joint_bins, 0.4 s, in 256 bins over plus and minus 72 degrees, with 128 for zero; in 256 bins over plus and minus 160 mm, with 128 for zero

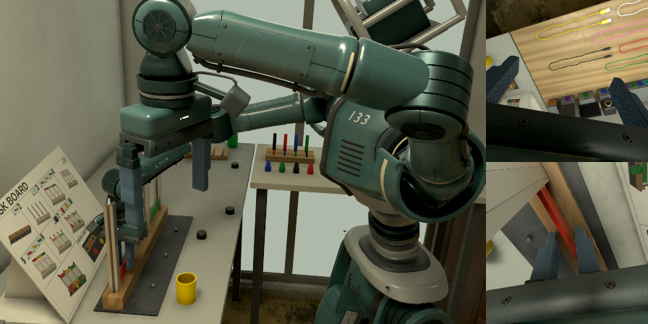R joints 76 19 -97 53 -94 73 -25, 585 -157 72, 0 0 -100, 87 -49 0, 20. L joints 142 41 -133 68 -54 101 151, 496 354 489, 0 0 -100, 70 71 0, 110. Torso joints 489. Base. Camera 524 921 763, -19 -91 -37, -98 19 3

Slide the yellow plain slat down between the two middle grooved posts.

140 134 131 141 132 141 133 47 128 128 128 128 128 128 128 255 128 128 128 128
